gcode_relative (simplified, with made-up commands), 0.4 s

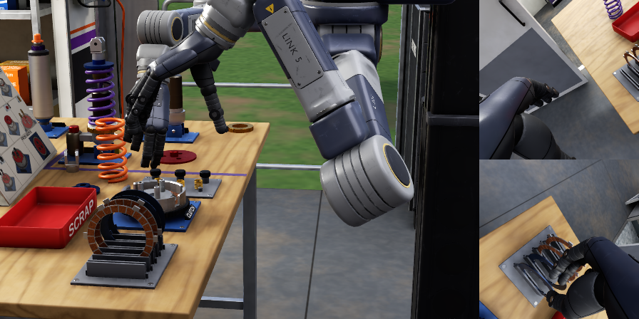R 434 60 184, 26 -22 -94, -21 94 -27, 14, tips 15 33 124, 24 61 125, 6 62 125, -10 40 66, -22 39 59. L 305 369 328, 0 0 -100, -100 0 0, 96, tips 15 12 123, 21 -106 124, 4 -106 125, -13 -107 122, -28 -104 102. Base. Camera 61 1433 603, 14 -95 -29, -99 -15 -1

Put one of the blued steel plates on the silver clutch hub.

T1 G91 G1 X13.6 Y31.1 Z-14.0 A10.2 B5.2 C-9.3 S14.1
